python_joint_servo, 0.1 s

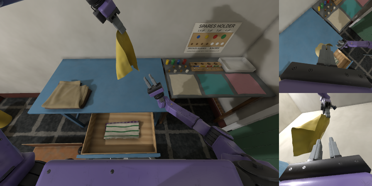R joints 31 29 121 80 53 -74 -17, 549 -50 1090, 38 54 75, 18 -84 51, 24. L joints 152 8 25 69 23 -74 160, 609 79 1334, 31 -44 -85, -82 -58 0, 2. Torso joints 834. Base. Head 0 55. Camera 122 0 1539, 57 0 -82, 0 -100 0
right.servo_j([0.543, 0.508, 2.105, 1.400, 0.932, -1.284, -0.291])
right.gripper.move(0.024)
left.servo_j([2.661, 0.141, 0.434, 1.207, 0.400, -1.286, 2.799])
left.gripper.move(0.002)
torso.move(0.834)
base.move(0.000, 0.000, 0.000)
head.move(0.000, 0.959)

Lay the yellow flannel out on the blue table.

right.servo_j([0.562, 0.451, 2.086, 1.330, 0.966, -1.359, -0.101])
left.gripper.move(0.001)
